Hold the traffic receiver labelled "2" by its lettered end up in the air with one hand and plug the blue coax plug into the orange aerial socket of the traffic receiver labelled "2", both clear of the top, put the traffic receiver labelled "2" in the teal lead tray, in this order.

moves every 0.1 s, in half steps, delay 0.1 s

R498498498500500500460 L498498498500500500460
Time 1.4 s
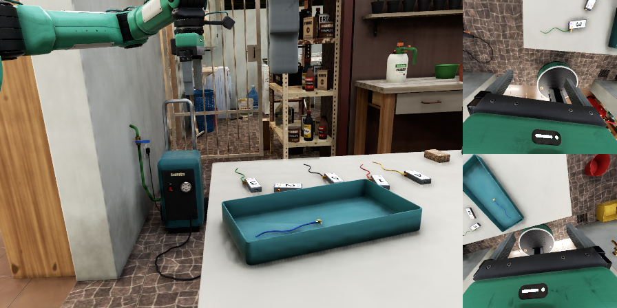C516 R509506334499600500491500400110e440464273 L476523465500600500491500400110e420481539

R498500502500504500460 L500500496500500500460
R500504506500512500460 L506502492500500500460
R503512512500526500460 L517508485500500500466
R507518520500540500460 L525514477500502500500
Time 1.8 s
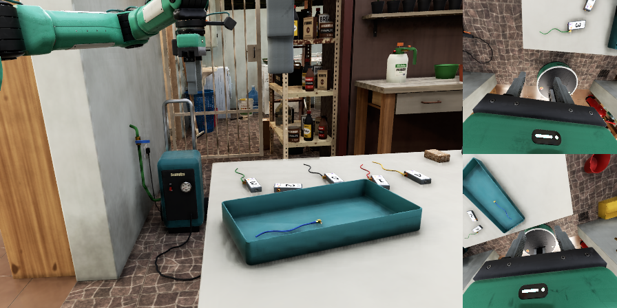C516 R510507335499600500484500401051e440464274 L477524464500600500491500400049e421481538

R510524531500552500477 L536518470
R512528535502562498500 L542522466500502498500
R512530537502568498500 L544524464500504498500
R510530537500568500500 L544522462
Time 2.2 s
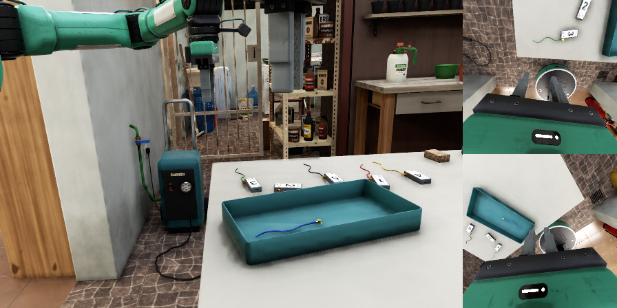C516 R513513342499600500445500416018e443465278 L486528457500600500489500401044e429482533

R510530539500568500500 L544524462500502500500
R512530537502568498500 L546524462500502500500
R512530537502568498500 L546524462500504498500e546504454
R512530537500568500500 L544524462
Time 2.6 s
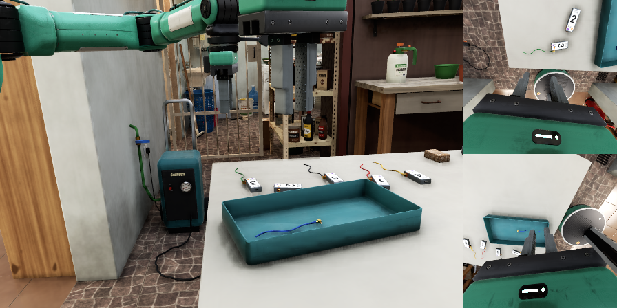C516 R516520350500600500411500455018e447468285 L496534449499600500487500401044e439485524

R512530537500568500500 L544522462500502498500
R512532539500568500500e516508541 L544524464500502500500
R514530537500568498500 L546524464500504500500
R514528537500568498500 L546522462
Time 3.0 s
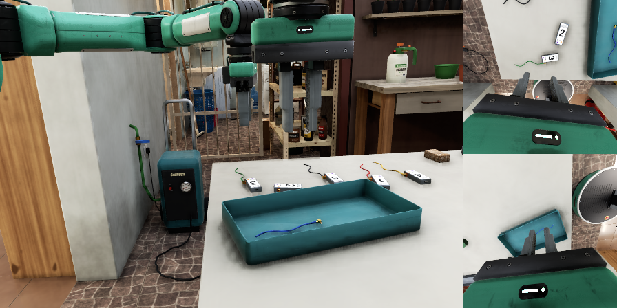C516 R519527359499600500400499506018e451470293 L507540441499600500485500401044e447486515

R512530537502566498500 L544522462500502498500
R510530537502568500500 L544524462500502498500
R512530537500568500500 L546524462500502498500
R512530537500568500500 L546522462500504498500e531508444
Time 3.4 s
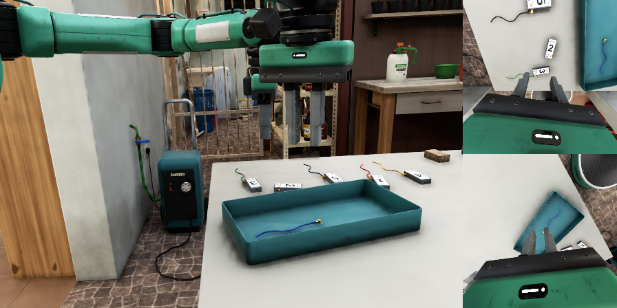C516 R522534367500600500416499555018e454473301 L517546433499600500483500401044e454489505

R512530537500568498500 L540524466e527508447
R510530537500566498500 L534526472e525512449
R510536535500560500500 L523534479
R509542526500548500500 L513538487500502498500
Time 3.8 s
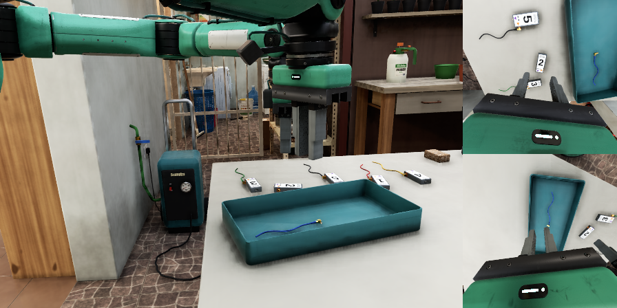C516 R525542376500600500453500588018e457476311 L526552426500600500482500402044e460491494

R505550518500534498500 L504538494
R501550510502520498500 L500534496
R498540502 L498528498
R498528498500502500500 L498516498
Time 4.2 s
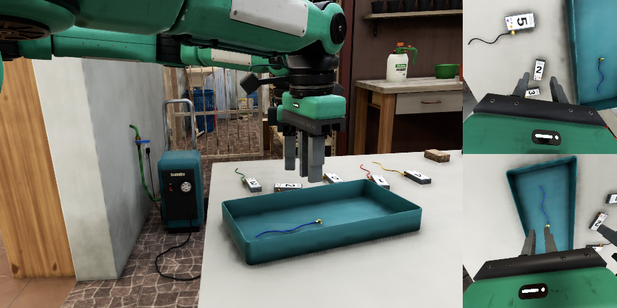C516 R527553379500600500474500597018e458482317 L527560425500600500481500402044e461495491

R498514498 L498508498
R496504500
hold
hold
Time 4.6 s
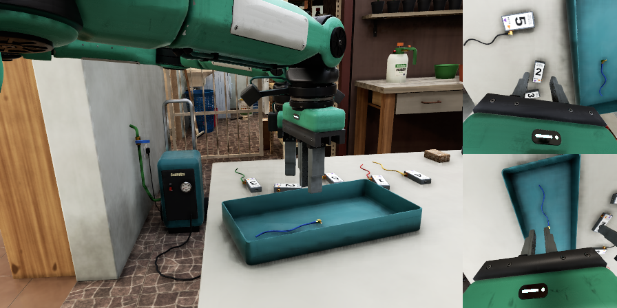C516 R527556379500600500474500597018e458484318 L527562425500600500481500402044e461497490

hold
hold
L496496500
R494496498 L496494500
L496494498
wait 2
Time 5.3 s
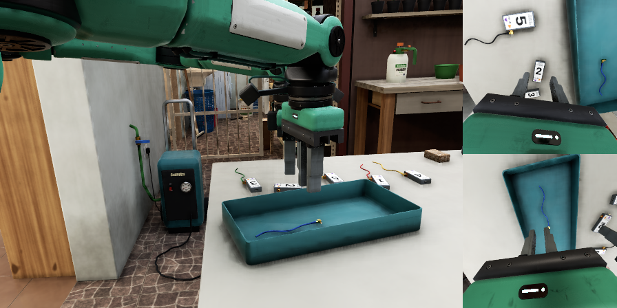C516 R526555379500600500474500597018e458484317 L527562425500600500481500402044e461497491

R498498498 L498500498
L500506498
L504514500
L508526500
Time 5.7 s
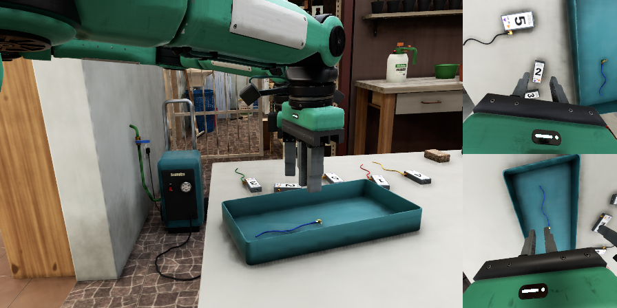C516 R527555379500600500474500597018e458484317 L528563425500600500481500402044e461497490

L510534499
L506536498
L502530498
L500520500e505504488
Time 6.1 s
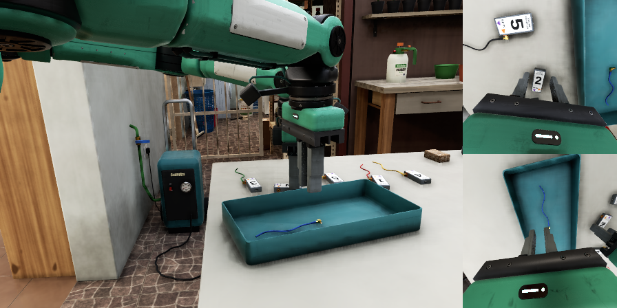C516 R527555379500600500474500597018e458484317 L530571425500600500481500402044e461501488

L498510500e505502490
L498502500
hold
hold
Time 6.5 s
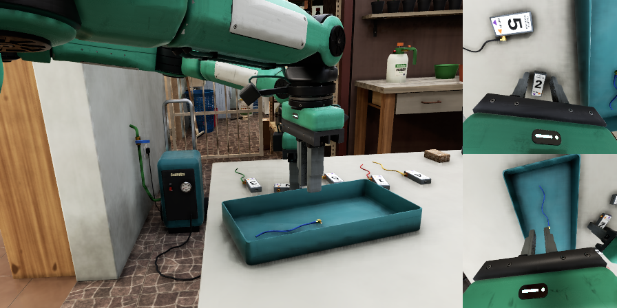C516 R527555379500600500474500597018e458484317 L530573425500600500481500402044e461501487

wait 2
L498498498500500500460
L498498498500500500460
L496498498500500500468
hold
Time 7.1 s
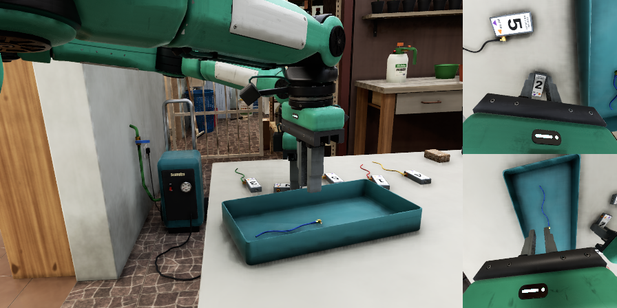C516 R527555379500600500474500597018e458484317 L530573425500600500481500402024e461502487

L498496500
hold
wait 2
R500504504 L498490500
R503512510 L496480504
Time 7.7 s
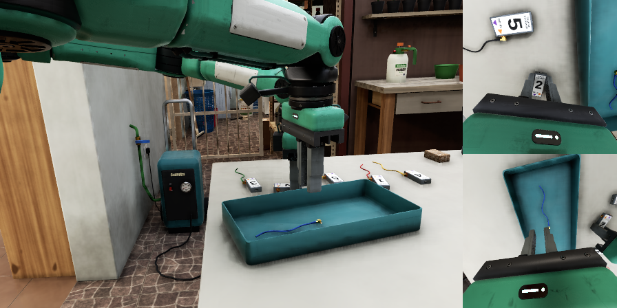C516 R527555379500600500474500597018e458484317 L530573425500600500481500402024e461502487

R507524518500498498500 L495464510
R511532525500496498500 L493452518
R509534524 L490446530
R507532516500498500500 L490448540
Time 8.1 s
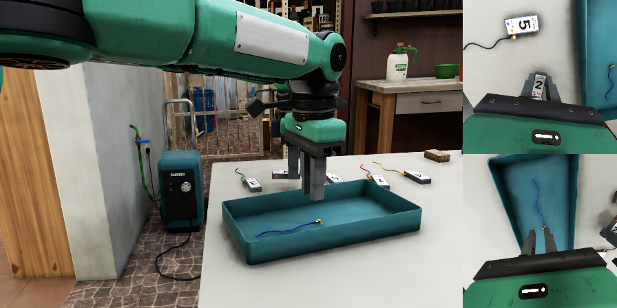C516 R529562384500600500473500596018e458488323 L529565428500600500481500402024e461499491

R504528508 L490460532
R498526502 L493474520
R498522496 L496486508
R498520496
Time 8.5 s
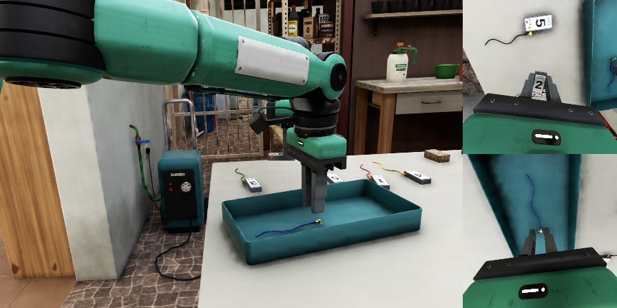C516 R530568386500600500472500596018e458492329 L528558435500600500481500402024e458495497

R496516498
R496508500
R498502500
hold
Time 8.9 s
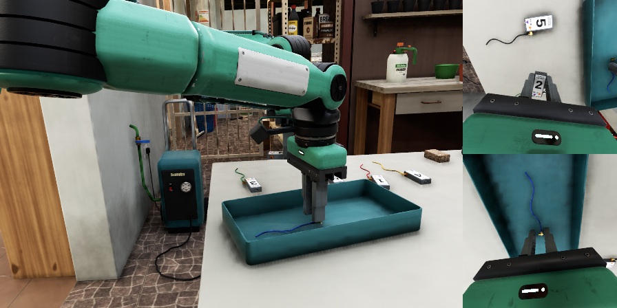C516 R530571386500600500472500596018e458494330 L528558435500600500481500402024e458495497

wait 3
R496498498
R494502498500498500500
R492504498500496500500
R492506498
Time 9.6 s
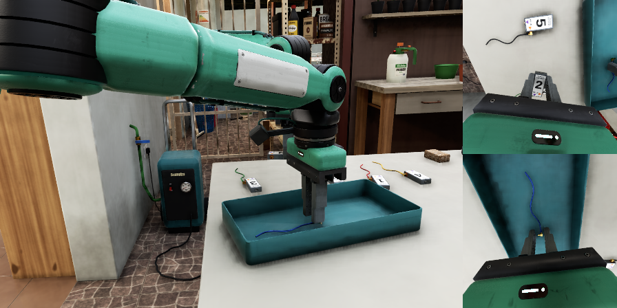C516 R530572386500600500471500596018e458495330 L528558435500600500481500402024e458495497

R494506498
R494506498
R494504498
R494504498
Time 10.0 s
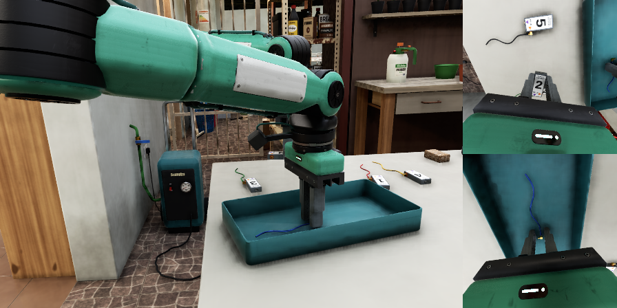C516 R529574386500600500470500595018e458496329 L528558435500600500481500402024e458495497

R494506498
R492506498
hold
R498498498
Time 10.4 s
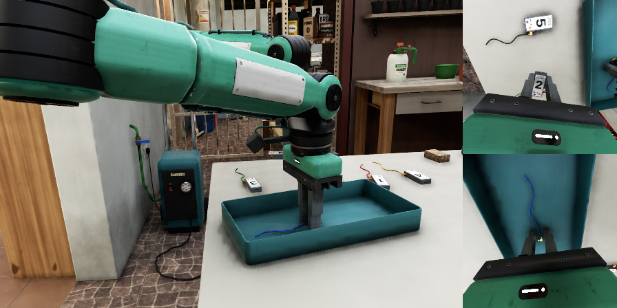C516 R528575386500600500470500595018e458496329 L528558435500600500481500402024e458495497

hold
hold
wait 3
R496498498500500498482
hold
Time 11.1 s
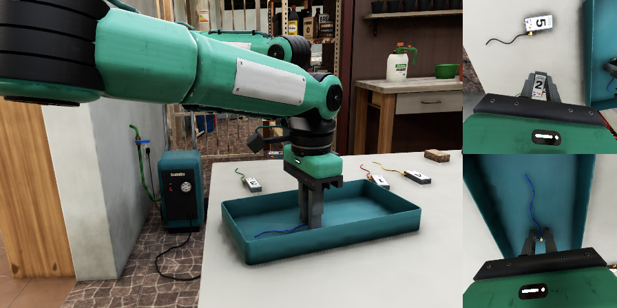C516 R528575386500600500470500595018e458496329 L528558435500600500481500402024e458495497

R496498498500500500500
hold
hold
hold
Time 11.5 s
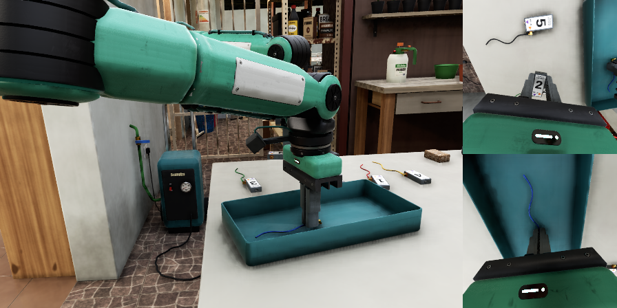C516 R528575386500600500470500595002e458496328 L528558435500600500481500402024e458495497

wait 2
R498488498 L496496496500496500500
R498474498 L492494494498488502500
R496454498 L486492491496478506500
R496438498 L483490489494470508500
R494426500502504502500 L481486485492464508500
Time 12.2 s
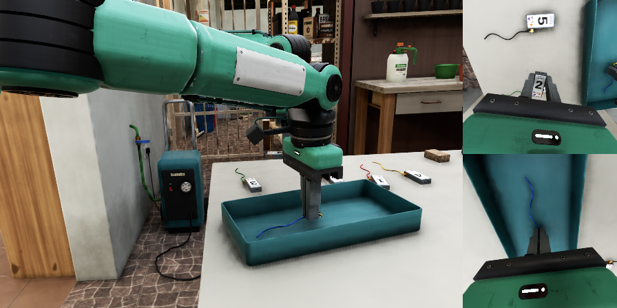C516 R528570386500600500470500595002e458493327 L526557434498600498490498401024e458495497

R492422502506508506500 L479486483489458509500
R490432503509518513500 L477486483489456511500
R486446507515528519500 L477484483489454511500e496500508
R481458511519536525500 L479484483489456509500
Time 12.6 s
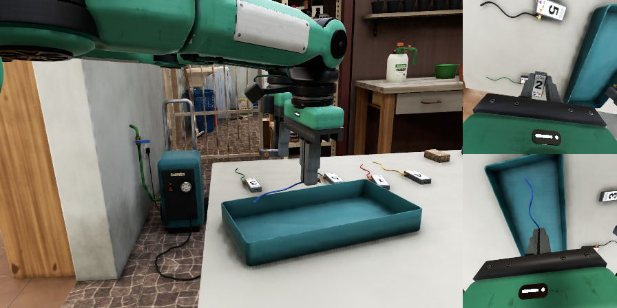C516 R527554386496600504478495597002e458486325 L522555431493599489521491403024e457497499

R481464513522542529500 L479484481489456509500
R479468515524544529500 L477486481489456509500
R479470515524544531500 L479484483489454509500
R479470515524544531500 L479484481489456511500
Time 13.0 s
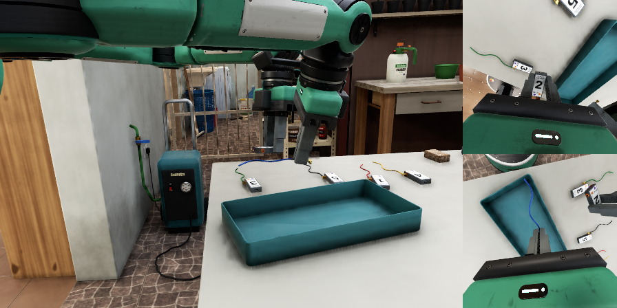C516 R524546390480595523510479597002e458487323 L518552427491597479553487416024e455497503

R481468515522544529500 L481486483489456511500
R483466515522544529500 L481486483489456509500
R485466515524546531500 L479484481489456509500
R485466515524544531500 L481484483489456509500e489500515
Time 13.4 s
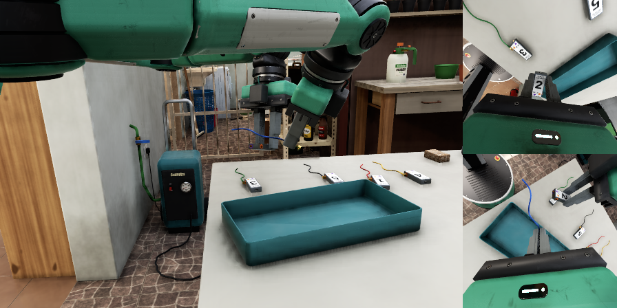C516 R521540393471583547548470582002e458490317 L514549423492594468579486440024e452499507

R487464513524544529500 L481486483489454511500e489498515
R487466513524544529500 L481484483489456511500
R487466513524546529500 L481484483489456509500
R489470517522542529500 L483484483489456509500
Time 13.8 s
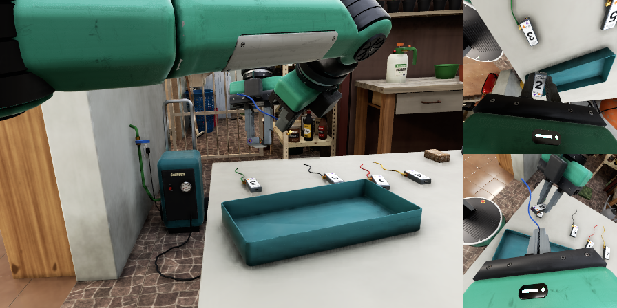C516 R518533397474566570579472555002e455496306 L510546420497591459595490471024e449498511

R491476524521536525500 L483484483489456509500
R492492536517528519500 L483486485491460510500
R492504544511518513500 L487488489492466508500
R492516544506510506500 L490492491494476506500
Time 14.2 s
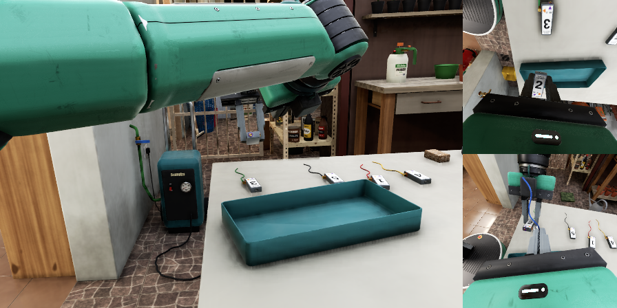C516 R517528403485551585595483527002e452501298 L507543417505588453600497504024e445499515

R492518538 L492494496496486504500
R491514526 L496496496498492502500
R491508512
R494502504
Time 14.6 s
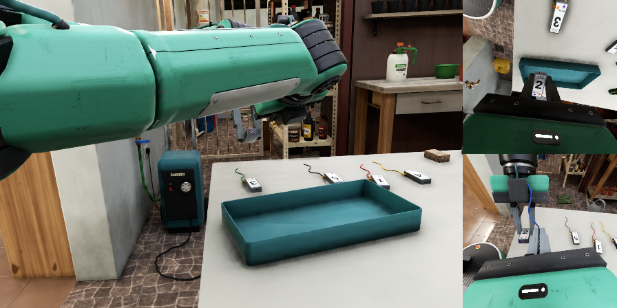C516 R516532411487548587596485523002e453504302 L506542416509586450598500517024e444499517

hold
hold
hold
hold
R496500498500502504500
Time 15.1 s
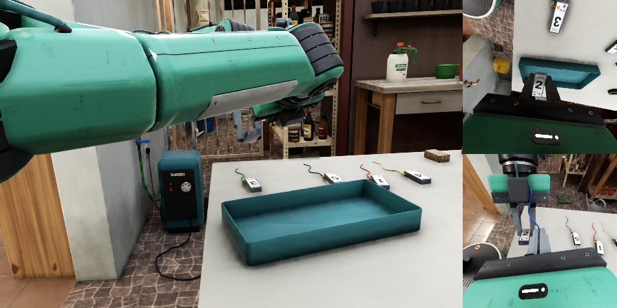C516 R515533412487549587596485523002e453505302 L506542416509586450598500517024e444499517

R496502500498504508500
R494506500497506512500
R492508502495510516500
R492508500495510516500
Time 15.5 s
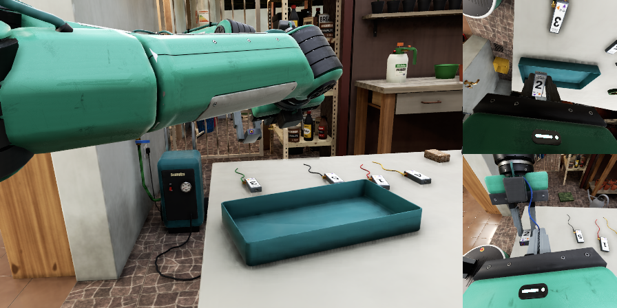C516 R515534412487549586598492519002e453504302 L506542416509586450598500517024e444499517

R492504500497506512500
R492502498
R492500498
R494498498500500500500
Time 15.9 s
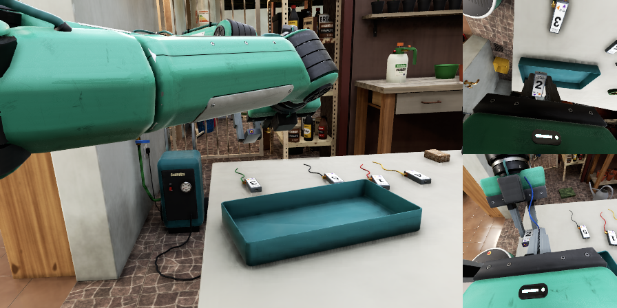C516 R513535413487550586599500515002e453504302 L506542416509586450598500517024e444499517

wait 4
R498498498
hold
hold
R494498498
R490498497
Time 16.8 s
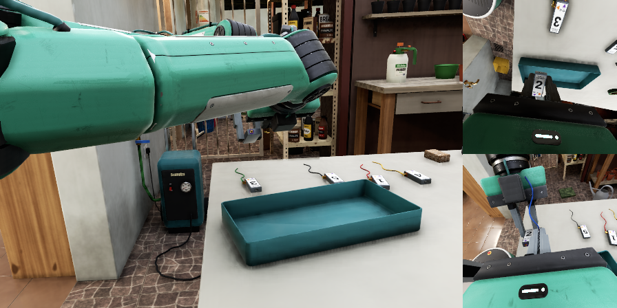C516 R513535413487550586599500515002e453504301 L506542416509586450598500517024e444499517

R490498497
R490498497502502502500
R490498497500504504500
R488500497500504504500
